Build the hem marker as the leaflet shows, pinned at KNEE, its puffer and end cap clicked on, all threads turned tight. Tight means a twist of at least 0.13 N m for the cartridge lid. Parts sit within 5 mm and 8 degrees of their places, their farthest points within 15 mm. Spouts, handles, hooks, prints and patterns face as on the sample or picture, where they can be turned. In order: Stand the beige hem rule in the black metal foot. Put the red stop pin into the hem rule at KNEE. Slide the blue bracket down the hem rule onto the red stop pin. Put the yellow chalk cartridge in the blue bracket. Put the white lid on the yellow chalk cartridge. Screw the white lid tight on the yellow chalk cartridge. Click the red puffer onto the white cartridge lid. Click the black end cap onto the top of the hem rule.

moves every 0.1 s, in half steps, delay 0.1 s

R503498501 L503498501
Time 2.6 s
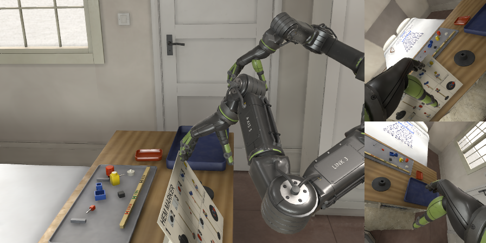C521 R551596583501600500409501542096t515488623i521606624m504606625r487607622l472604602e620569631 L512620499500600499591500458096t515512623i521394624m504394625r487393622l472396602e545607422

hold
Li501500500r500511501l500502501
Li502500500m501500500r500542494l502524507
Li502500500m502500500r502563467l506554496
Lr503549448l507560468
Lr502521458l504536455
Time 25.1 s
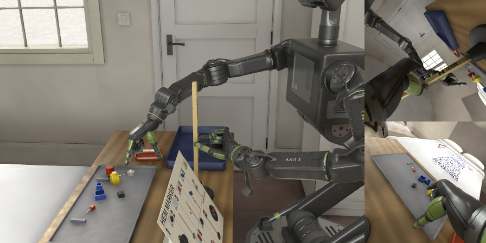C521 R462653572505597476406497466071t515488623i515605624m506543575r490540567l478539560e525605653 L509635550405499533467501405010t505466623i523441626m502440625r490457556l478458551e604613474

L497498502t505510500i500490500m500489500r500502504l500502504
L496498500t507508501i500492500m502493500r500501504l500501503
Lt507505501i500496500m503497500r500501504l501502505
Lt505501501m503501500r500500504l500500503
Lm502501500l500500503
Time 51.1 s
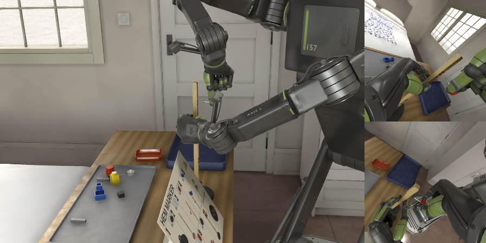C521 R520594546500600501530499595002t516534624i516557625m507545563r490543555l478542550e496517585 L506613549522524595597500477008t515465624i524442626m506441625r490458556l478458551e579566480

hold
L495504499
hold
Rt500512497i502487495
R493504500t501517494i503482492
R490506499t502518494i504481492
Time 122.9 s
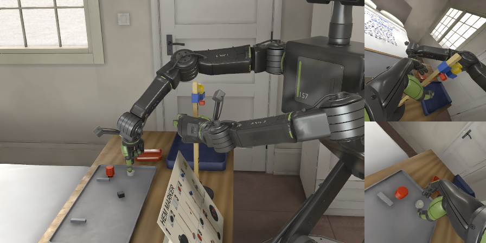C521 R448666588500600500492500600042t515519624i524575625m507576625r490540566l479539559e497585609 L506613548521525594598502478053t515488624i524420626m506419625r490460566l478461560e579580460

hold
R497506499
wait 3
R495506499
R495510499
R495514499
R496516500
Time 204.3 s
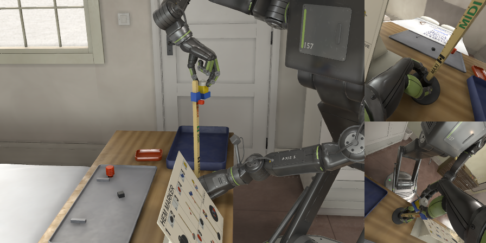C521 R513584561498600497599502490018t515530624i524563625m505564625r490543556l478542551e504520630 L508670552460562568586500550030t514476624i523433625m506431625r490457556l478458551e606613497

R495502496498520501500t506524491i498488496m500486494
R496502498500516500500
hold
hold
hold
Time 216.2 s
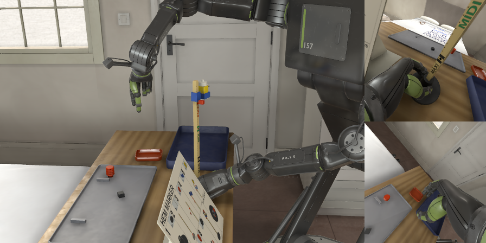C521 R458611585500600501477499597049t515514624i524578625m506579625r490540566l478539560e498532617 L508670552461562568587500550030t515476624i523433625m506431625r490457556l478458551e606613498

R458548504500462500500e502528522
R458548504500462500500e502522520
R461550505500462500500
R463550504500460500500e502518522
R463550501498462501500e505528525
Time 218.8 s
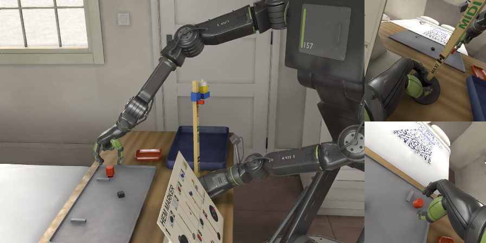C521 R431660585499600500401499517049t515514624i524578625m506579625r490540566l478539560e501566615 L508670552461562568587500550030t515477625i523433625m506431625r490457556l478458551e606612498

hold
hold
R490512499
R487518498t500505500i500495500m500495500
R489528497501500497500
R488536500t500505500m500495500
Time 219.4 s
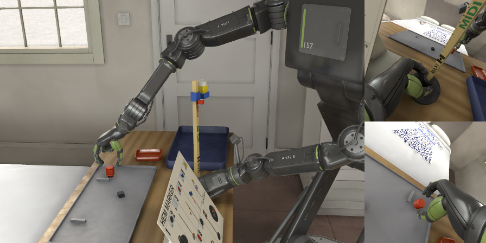C521 R430662585499600500401499517044t515517624i524576625m506576625r490540566l478539560e501567614 L508670552461562568587500550030t515477625i523433625m506431625r490457556l478458551e606612498

R490530499t501500500i500501500m501500500
R491522501t501504500i500499500m500498500r500500499l501500499
R490514499t500504500i500496500m500495500r500500501l501500500
R491512501t500504500r500500501
R491510501t500504500i500496500m500495500
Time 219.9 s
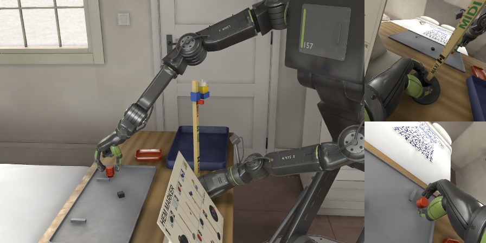C521 R430667585500600500401500517036t515522624i524573625m506572625r490540566l479539559e503572610 L508670552461562568587500550030t515477625i523433625m506431625r490457556l478458551e606612498

R488510500t500504500i500496500m500495500 Lt500468488i499518493m499515495
R488510500t500504500i500496500m500495500
Rt500504500i500496500m500495500
Rt500499500i500496500m500501500 Li497517494
Ri500496501m500501500
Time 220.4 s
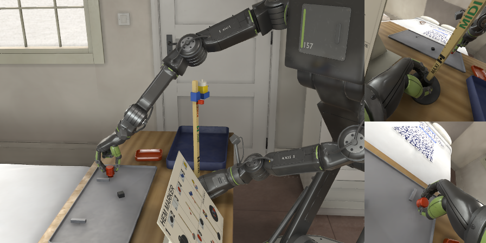C521 R430667585500600500401500517025t515526625i524566625m506565626r490540567l479539560e503572610 L508670552461562568586500550029t515476624i525434625m506431625r490457556l478458551e606612498

Rt500503499i500501500m500498499r500500499
Rt500509499i500500499m500495499l500500499
Ri500499499r500500497l500500497
R492508498t500508498i499497499r500500497
Rt500508498m500495498r500500497l501500497
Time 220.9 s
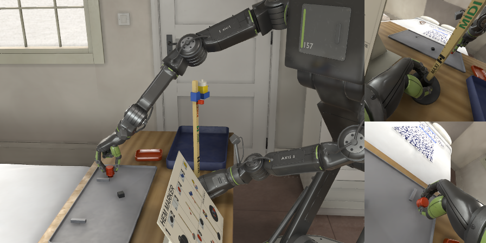C521 R430667585500600500401500517024t515527625i524565625m506565626r490540564l479539558e503572610 L508670552461562568587500550030t514476624i525433625m506431625r490457556l478458551e606612498

R491510501m500494498r500500497l501501497
Rt501508498r500500497
Rr500500497l500500498
R491506501t501510498i500496499m499494498r500500497l500500498
R493498500
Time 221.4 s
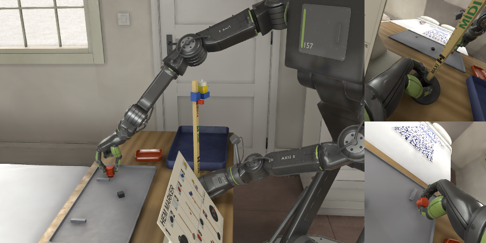C521 R430667585500600500401500517023t516527624i523565625m507565626r490540560l479539554e503572610 L508670552461562568587500550030t514476624i525433625m506431625r490457556l478458551e606612498

R495486499r500501498l500501498
R499472498500502500500i499495499m500493498
R510454497499504498500t500511498l500501499
R519436496499506498500t500511497r499501499l500501499
R526424494499508498500
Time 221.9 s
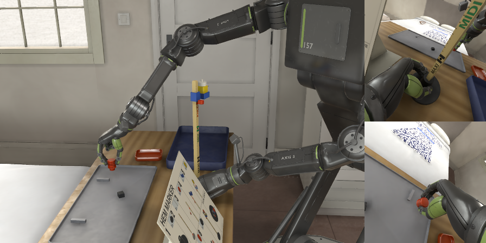C521 R433658584500600500402500519023t516527625i523565625m506564626r490541557l479541551e501565616 L508670552461562568587500550030t514476624i525433625m506431625r490457556l478458551e606612498

R532416490500508500500
R535410488500510500500m500493497r500502499l500501500
R538408489501512497500
R539408491501512497500
R539408491499512498500e509446539
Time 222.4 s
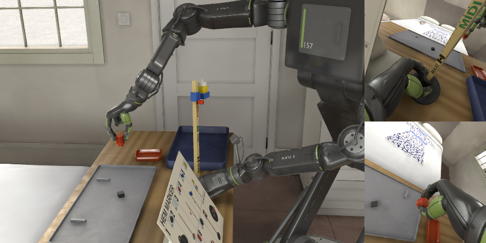C521 R444634582500600500404500528023t515527624i523565625m506564625r490543556l478542551e501549629 L508670552461562568587500550030t514476624i525433625m506431625r490457556l478458551e606612498

R539410488499512498500
R542412489501512497500
R545414489501512497500 Lt502468489m500515495
R548416487501512497500
R552418485501512497500
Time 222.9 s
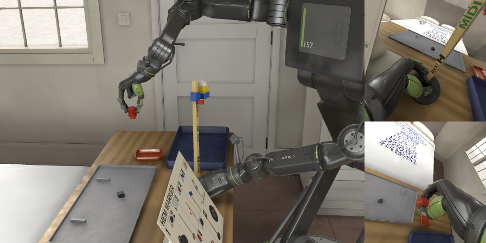C521 R456609579500600499408500538023t515527624i523564625m506564625r490543556l478542551e503538638 L508670552461562568586500550030t515476624i525433625m506431625r490457556l478458551e606612498

R556420485499514498500
R559420486499514498500e505462501
R559420486501512497500e504458495
R561424485501512497500
R561428482501514497500
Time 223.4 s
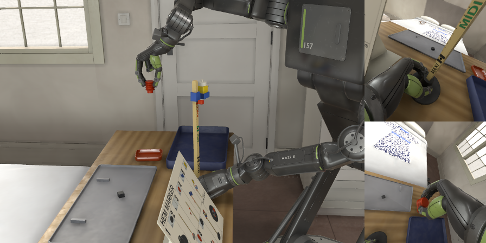C521 R473586576500600499413500549023t515527624i523564625m506564625r490543556l478542551e505530639 L508670552461562568587500550030t515476624i525433625m506431625r490457556l478458551e606612498

R563436481499514498500e500450472
R568444478496514498500e505430465
R572454476496514498500e510416459
R572464473496514498500e517408450
R571474474496514498500e520416444
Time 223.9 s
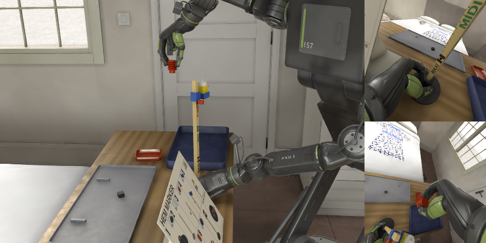C521 R492570571499600497420501560023t515527624i523564625m506564625r490543556l478542551e506516634 L508670552461562568587500550030t515476624i525433625m506431625r490457556l478458551e606612498

R566484474498512497500e520424444
R557496475498508497500e519438442
R548506478499504498500
R538514482
R527518486
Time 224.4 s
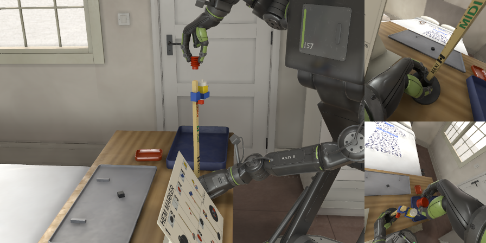C521 R509568564498600496425501566023t515527624i523564625m506564625r490543556l478542551e510501622 L508670552461562568587500550030t515476624i525433625m506431625r490457556l478458551e606612498

R514516489
R506514494
R501510497
hold
R497502499499500498500
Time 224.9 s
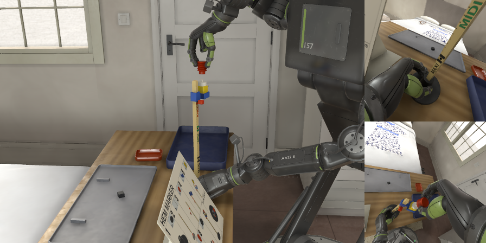C521 R513570562498600496425502566023t515527624i523564625m506564625r490543556l478542551e509500617 L508670552461562568587500550030t515476624i525433625m506431625r490457556l478458551e606612498

hold
hold
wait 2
R493502500
R493500500
hold
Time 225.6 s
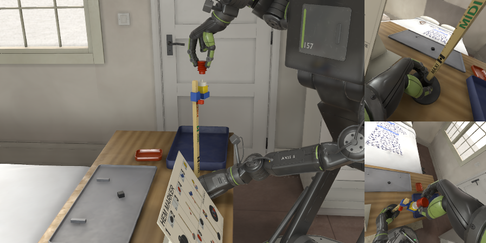C521 R512570562499600495425502566023t515527624i523564625m506564625r490543556l478542551e509501617 L508670552461562568587500550030t515476624i525433625m506431625r490457556l478458551e606612498

hold
hold
R496506500t499511498
R497510502
R498516504 Li497518493
R496518505501500497500
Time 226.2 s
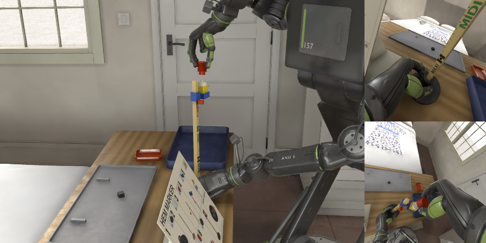C521 R513571563499600495425502566023t514526625i523564625m506564625r490543556l478542551e509501617 L508670552461562568587500550030t515476624i525433625m506431625r490457556l478458551e606612498

R495516503
R496512500
hold
hold
R496502500
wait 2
R496506500t501512497
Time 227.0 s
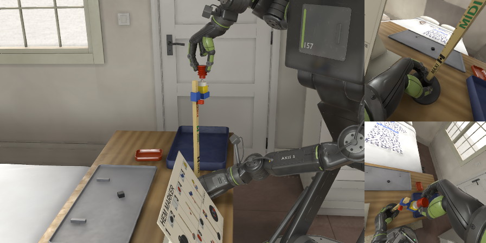C521 R513574563500600496425503566023t514526625i523564625m506564625r490543556l478542551e508502617 L508670552461562568587500550030t515476624i525433625m506431625r490457556l478458551e606612498

R496510500
R496512500
R496512500
R497514499
R496514498
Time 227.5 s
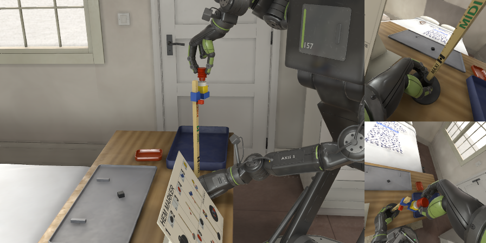C521 R512576563500600496425503566023t515527625i523564625m506564625r490543556l478542551e507503616 L508670552461562568587500550030t515476624i525433625m506431625r490457556l478458551e606612498

R495512499
R497502502 L496504500
R497502502
hold
L498504501
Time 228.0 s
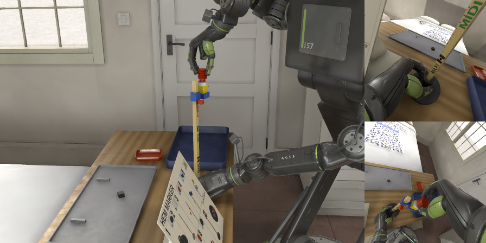C521 R513577563500600496425503566022t515527625i523564625m506564625r490543556l478542551e507504616 L507670552461562568587500550030t515476624i525434625m506431625r490457556l478458551e606612497

hold
hold
hold
R496506500t502520494i499492498m500489496r500500501l501499501 L498506504t503467488i496519493
R496510500t504531488i498487495m499484493
R497516499t504534486i498485495m499482492
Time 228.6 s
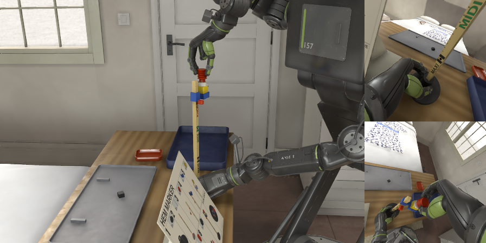C521 R512577563500600496425503566022t515527624i523564625m506564625r490543557l478542551e507504616 L507670552461562568586500550030t515476624i523433625m506430625r490457556l478458551e606612497

R497520499t504534486i498484494m499481491r500500499
R496522500l500501499 L499508503
R494522501
Rt504534486m500482493 L499508505
hold
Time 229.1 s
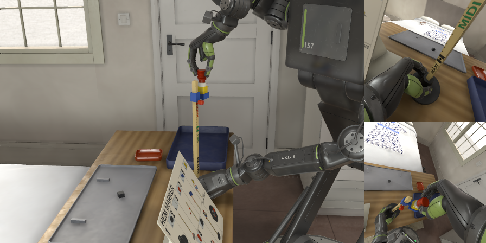C521 R512577562499600495425502566020t515528624i524563624m506564625r490543556l478542551e506504615 L507670552460562568586500550030t514476624i523433625m506430625r490457556l478458551e606612498

hold
hold
hold
hold
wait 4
Lm500517494
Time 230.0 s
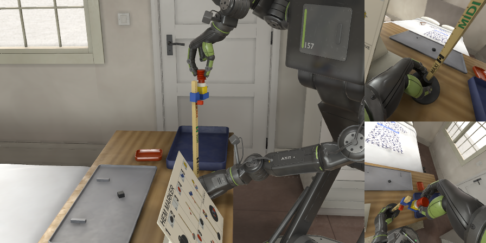C521 R512577562499600495425502566020t516528624i524563624m507564625r490543556l478542551e506504615 L507670551460562567586500551030t514475624i523432625m506430625r490457556l478458551e606612497

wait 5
R498514504
R498508504
R498504504
R498500504t502527490i498488496m499486494
R497500502t500509498i499496499m499495498
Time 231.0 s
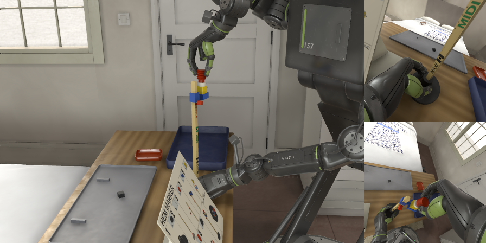C521 R512577562500600496425503566021t516528624i524563625m507564625r490543556l478542551e507504616 L507670551460562568586500551030t514475624i523432625m507430625r490457556l478458551e606612497

R496500500t500499500i500501500m500501500
R497500499t500497500i500503500m500503500
Rt500496500i500505500m501505500
Rt500490499i500513500m500512499r500499502l500498503
Rt499492500i499510501m500510500r500498506l500499503
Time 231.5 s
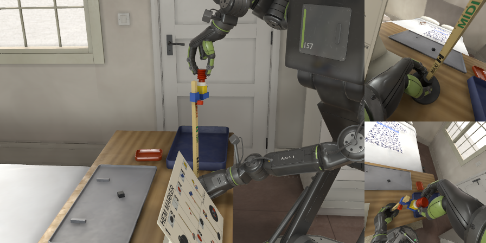C521 R513576563500600496425503566028t516524624i525567625m507568626r490543556l478542551e507504616 L507670552460562568586500550030t514475624i523432625m507430625r490457556l478458551e606612497

Rt499495500i499505500m499505500r500499504l501498506
Rl500499504
Rr500500502l500500503
R496502500t500501500l500500502
R496496500r500500502
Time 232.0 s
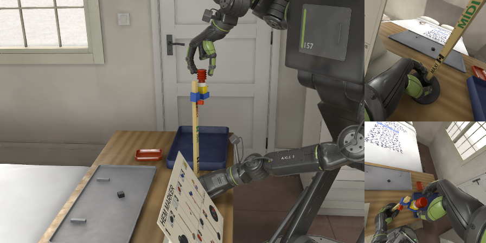C521 R512576563500600496425503566045t515516624i524576625m506576625r490541561l478540557e507504616 L507670552460562568586500550030t514476624i523432625m507430625r490457556l478458551e606612498

R494488501t500496500i500505500m500505500r500500502 L497508502
R494472501t500483500i500517500m500517500r500500502l501500501
R491460505t500483500i500517500m500517500r500500502
R480456510502496499500i500511500l500499501
R464460517506492499500r500499501e524468521
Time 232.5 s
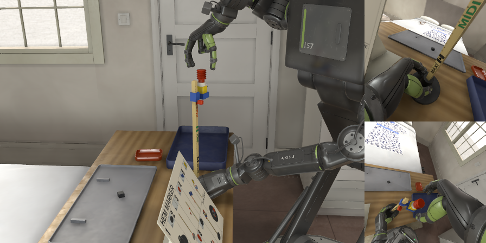C521 R512570563500600496425503566072t515504625i524591625m506591626r490541565l479540559e508502618 L507670552461562568587500550030t515476624i523432625m507430625r490457556l478458551e606612498

R442474523510486497500r500499501e525470527
R422490530513480495500e515492533
R410508533514476496500e502514534
R405520531512474497500e493530535
R404530527510474497500e491536531
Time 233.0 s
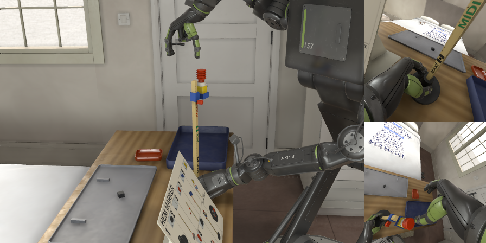C521 R497564570503600505416500554080t515499624i524594625m506594625r490540566l478539560e511502629 L507670552461562568587500550030t515476624i523432625m507430625r490457556l478458551e606612498

R403536525508474498500 Lt502468488
R404538522506472499500
R405540520506472499500e493534520
R409540519506474499500e491544520
R415536518506476499500e493540516
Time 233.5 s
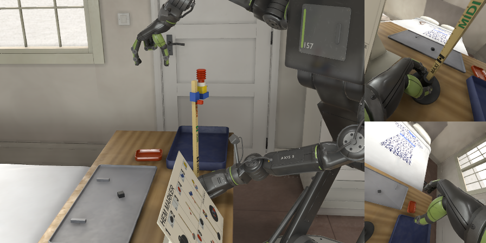C521 R472572577504599513405500532080t515499624i524594625m506594625r490540566l478539560e508513637 L507670552461562568587500550030t515476624i523433625m507430625r490457556l478458551e606612498

R434528514504482500500e496530512
R456520508503488501500e497524511
R476512503501494502500
R489508502
hold
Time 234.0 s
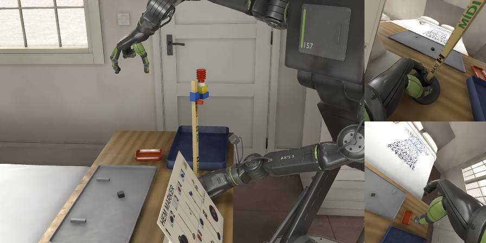C521 R457578581503598517402500518080t515499624i524594625m506594625r490540566l478539560e506522639 L507670552461562568587500550030t515476624i523433625m507430625r490457556l478458551e606612498

hold
hold
hold
R497504499
R497506499
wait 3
Ri500501500m500499500
Rt500498500i498503500m499489499
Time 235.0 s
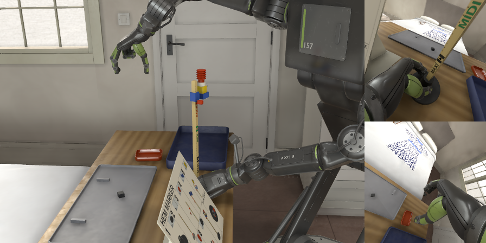C521 R457578581502598517402499518080t515499624i524594625m506594625r490540566l478539560e506522639 L507670552461562568587500550030t515476624i523433625m507430625r490457556l478458551e606612498

Rt500494500i495507500m498464484
Rt500490499i493509499m499456465
Rt500491499i494507499m501466455
Rm501486468 Lt501468489i499519494
hold
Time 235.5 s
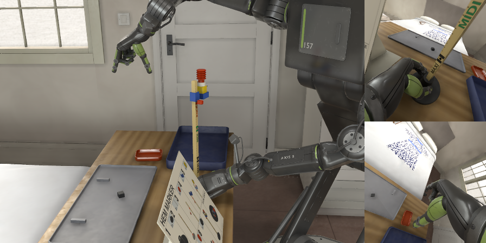C521 R457578581502598517402499518071t515489623i516605624m505545583r490540566l478539560e506522639 L507670552461562568587500550030t515476624i523433625m507430625r490457556l478458551e606612498

Rm501500495
hold
Rm500500499
hold
R497504499 L500506500
R497510499e503504505 Le517510485
R496518500e503510505 Le515516479
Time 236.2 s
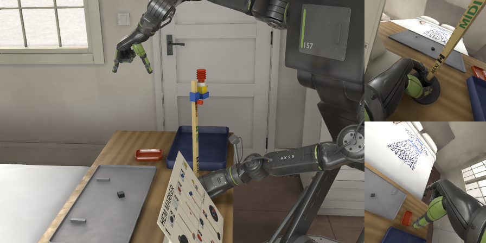C521 R458579581502598517402499518071t515488623i516603625m506544574r490540566l478539560e506522639 L507670552461562568586500550030t515476624i525433625m507430625r490457556l478458551e606612498

R496524500e503516505 L498504501e514522473
R495526499e504520502 Le513524471
R497532499e502526503 Le512526469
R497538499e503530505 Lt502467488e511528468
R496542500e503534505 L501504502e510532466
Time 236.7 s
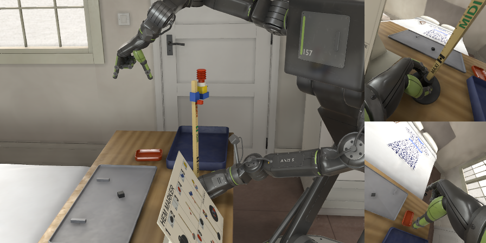C521 R458584581502598517402499518071t515488623i516603625m506544574r490540566l478539560e506528639 L507670552460562568586500550030t515476624i525433625m507430625r490457556l478458551e605617493

R496544500e503536505 Le510532466
R496546500e503536505 Le509532469
R496544500e502534503 L499506503e509532472
R497544499e502536503 Le507532473
R497544499e503536505 Le507532473
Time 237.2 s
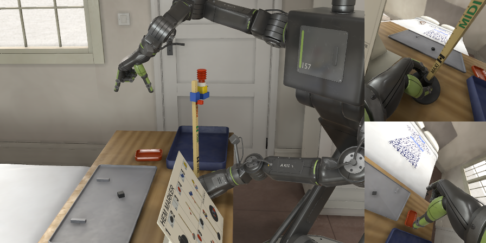C521 R457596581503598517402499518071t515488623i516603625m506544574r490540566l478539560e506539639 L507670552460562568586500551030t515476624i525433625m507430625r490457556l478458551e604624486

R496542500e505536504 L499506503e507532473
R496538500e505532504 Le506530475
R496534500e505526504 Le507526480
R496528500e502520503 L501508502e510522485
R496522498e502516503 Le511518487
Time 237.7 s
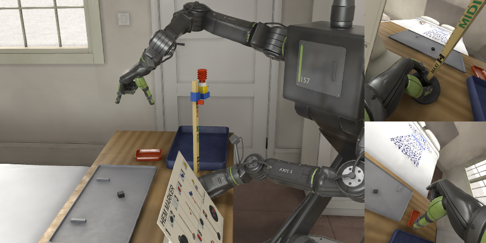C521 R458605581502598517402499518071t515488623i516603625m506544574r490540566l478539560e506549639 L507670552460561568586500551030t515476624i525433625m507430625r490457556l478458551e601631481

R497518499 L499508503
hold
R496506500
hold
hold
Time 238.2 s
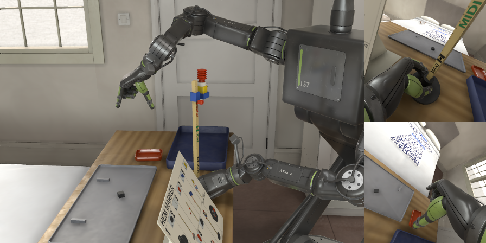C521 R458608581502598517402499518071t515488623i516603625m506544574r490540566l478539560e506552639 L507670552460561568586500551030t515476624i525433625m507430625r490457556l478458551e601633480

Lt503468488i496519493
hold
hold
hold
hold
hold
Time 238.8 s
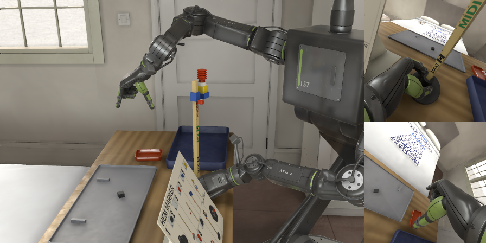C521 R457608581502598517402499518071t515488623i516603625m506544574r490540566l478539560e506552639 L507670552460561568586500550030t515476624i524433625m507430625r490457556l478458551e601633480

hold
hold
hold
hold
hold
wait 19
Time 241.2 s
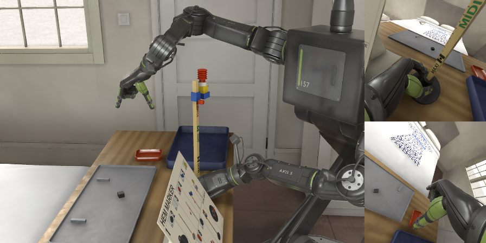C521 R457608581502598517402499518071t515488623i516603625m506544574r490540566l478539560e506552639 L507670552460561568586500550030t515476624i524433625m507430625r490457556l478458551e601633480

hold
hold
hold
hold
hold
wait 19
